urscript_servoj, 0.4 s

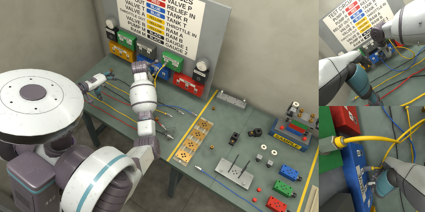R joints 60 -8 -38 75 10 -78 173, 851 230 900, 71 60 -36, -13 -39 -91, 0, tips 14 51 149, 23 78 156, 9 56 79. L joints 10 13 13 141 18 -69 3, 555 297 959, 42 -1 -91, -91 0 -42, 119, tips 22 14 152, 34 -130 153, 9 -130 154. Torso joints 499. Base. Camera -71 -464 2067, 50 32 -80, 56 -83 2
servoj([1.0413, -0.1473, -0.6658, 1.3042, 0.1783, -1.3618, 3.0250]) # right
rq_move(255) # right
set_thumb([0.014, 0.051, 0.149]) # right
set_index([0.023, 0.078, 0.156]) # right
set_middle([0.009, 0.056, 0.079]) # right
servoj([0.1791, 0.2285, 0.2191, 2.4542, 0.3056, -1.2124, 0.0461]) # left
rq_move(0) # left
set_thumb([0.022, 0.014, 0.152]) # left
set_index([0.034, -0.130, 0.153]) # left
set_middle([0.009, -0.130, 0.154]) # left
set_torso([0.499])
set_base([0.000, 0.000, 0.0000])

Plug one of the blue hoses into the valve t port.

servoj([1.0400, -0.1494, -0.6635, 1.3012, 0.1756, -1.3593, 3.0228]) # right
set_thumb([0.028, 0.090, 0.128]) # right
set_index([0.035, 0.025, 0.126]) # right
set_middle([0.009, 0.056, 0.078]) # right
servoj([0.1797, 0.2285, 0.2186, 2.4516, 0.3056, -1.2117, 0.0457]) # left
set_thumb([0.022, 0.014, 0.151]) # left
set_index([0.034, -0.129, 0.153]) # left
